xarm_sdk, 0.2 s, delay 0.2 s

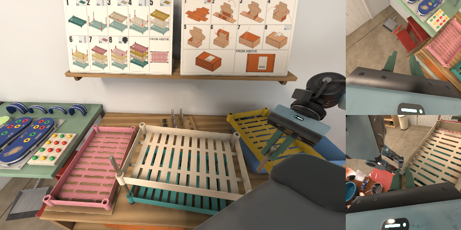R 242 -358 318, -13 79 -60, 99 15 -2, 11. L 368 494 334, 61 5 -79, 8 -100 0, 35. Base. Head -27 40. Camera 160 -38 630, 68 -35 -64, -45 -89 0
right.set_servo_cartesian([242.1, -357.7, 318.2, -178.5, -53.4, 97.7])
right.set_gripper_position(83)
left.set_servo_cartesian([367.8, 493.6, 333.8, 179.8, -37.4, 4.6])
left.set_gripper_position(271)
base.move(0.0, 0.0, 0.0)
head.move(-27.0, 40.1)

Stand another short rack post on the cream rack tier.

right.set_servo_cartesian([213.9, -315.9, 324.1, -178.6, -54.9, 98.6])
right.set_gripper_position(0)
left.set_servo_cartesian([367.8, 493.7, 333.7, 179.8, -37.4, 4.6])
base.move(0.1, 0.0, 0.0)
head.move(-26.9, 40.2)
